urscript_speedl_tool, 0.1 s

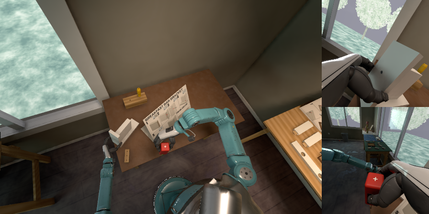R 72 765 151, -4 83 -56, -99 4 12, 36, tips 7 21 123, 23 70 126, 4 74 126. L -237 1039 257, 49 35 80, 85 1 -52, 69, tips 14 -6 124, 21 -90 125, 4 -91 125. Base. Camera 1910, 7 89 45, 100 -7 0

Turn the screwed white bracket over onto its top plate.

speedl(in_tool([0.000, 0.000, 0.000, 0.00, 0.00, 0.00]), a=5) # right
rq_move(200) # right
set_thumb([0.000, 0.000, 0.000]) # right
set_index([0.000, 0.000, 0.000]) # right
set_middle([0.000, 0.000, 0.000]) # right
speedl(in_tool([-0.025, 0.001, 0.081, -0.02, 0.22, 0.00]), a=5) # left
rq_move(111) # left
set_thumb([0.000, 0.000, 0.000]) # left
set_index([0.000, 0.000, 0.000]) # left
set_middle([0.000, 0.000, 0.000]) # left
set_base([0.000, 0.000, 0.00])
